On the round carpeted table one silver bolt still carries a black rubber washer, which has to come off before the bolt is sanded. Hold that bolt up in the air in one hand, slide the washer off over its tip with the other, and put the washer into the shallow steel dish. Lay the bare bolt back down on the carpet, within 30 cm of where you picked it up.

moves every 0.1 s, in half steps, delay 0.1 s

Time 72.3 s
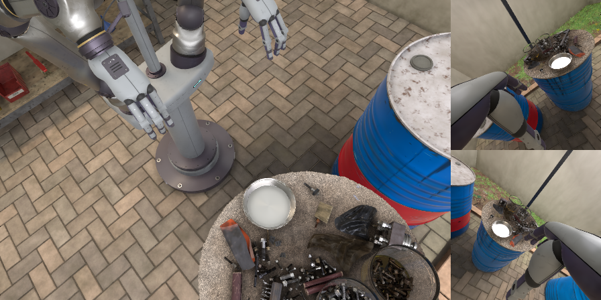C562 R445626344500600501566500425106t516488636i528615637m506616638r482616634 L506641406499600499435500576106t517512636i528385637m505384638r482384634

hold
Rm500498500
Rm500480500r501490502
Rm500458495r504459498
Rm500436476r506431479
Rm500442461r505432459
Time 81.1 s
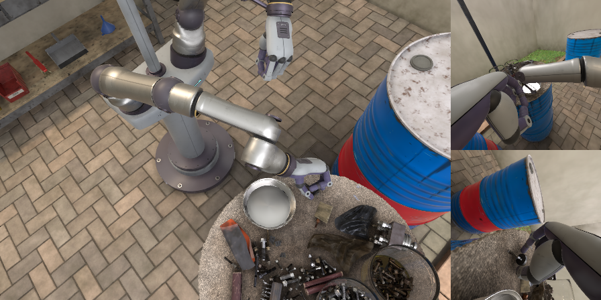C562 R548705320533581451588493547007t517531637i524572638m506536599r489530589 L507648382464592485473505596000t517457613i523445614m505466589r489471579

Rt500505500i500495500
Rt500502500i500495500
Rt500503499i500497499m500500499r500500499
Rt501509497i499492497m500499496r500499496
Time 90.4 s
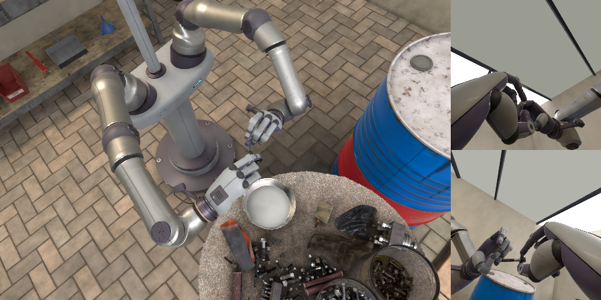C562 R502665326567535566542409506000t516535636i524568637m506532578r489527571 L495665339444498417482598510001t517465613i525432614m505464599r489469588

R492518512518488501500 L488522511506506500500
R491516510517488499500 L487518505504506498500
R493514507514490499500 L489516498
R496510504510494501500 L490510493
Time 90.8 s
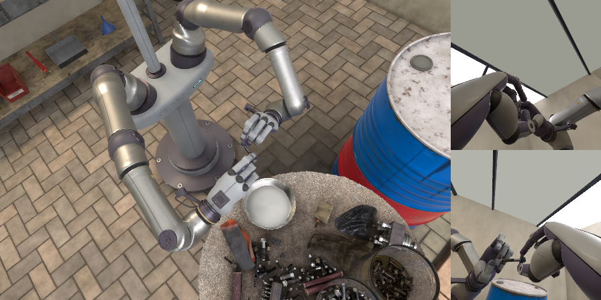C562 R500669328561526575541409498000t516535636i524568637m505532578r489527571 L492669340441501419483597514001t517465613i525432614m505464599r489469588

R499506504507496501500
L499502499
hold
hold
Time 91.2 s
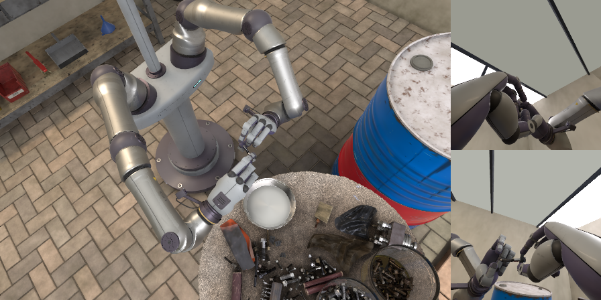C562 R500669329559524577542409496000t516535636i524568637m506532578r489527571 L492670339441501419483597514001t517465613i525432614m506464599r489469588

L501502499
L504504496
L505504494
L507504493
L507502490
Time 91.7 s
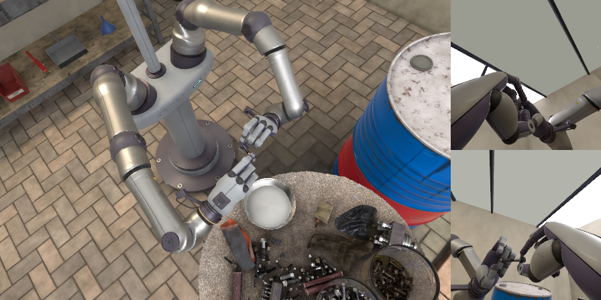C562 R500669329559524577542409496000t516535636i524568637m506532578r489527571 L492671338441501420483597514001t517465613i525432614m505464599r489469588

L505500488
L504498490
L504498493
hold
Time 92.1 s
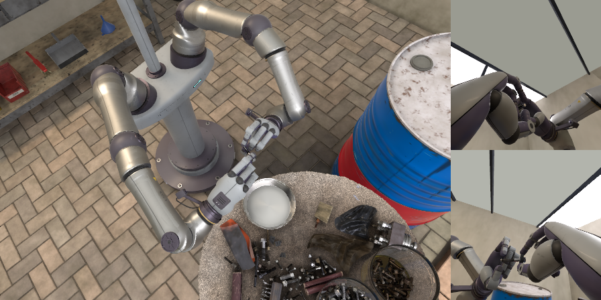C562 R500669329559524577542409496000t516535636i524568637m506532578r489527571 L494671336441501420483597514001t517465613i525432614m505464599r489469588

hold
Lt500498500i500503500
Lt500496500i500505500
hold
Lt500497499i500505500
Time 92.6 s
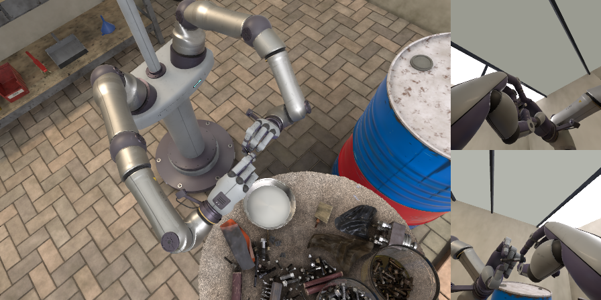C562 R500669329559524577542409496000t516535636i524568637m506532578r489527571 L494671336441501419483597514000t518463613i524436614m505464599r489469588

Lt500498499i500505500
Lt500498500i500505500
Lt500497500i500499500
Lt500500499i500501499m500500499r500500499
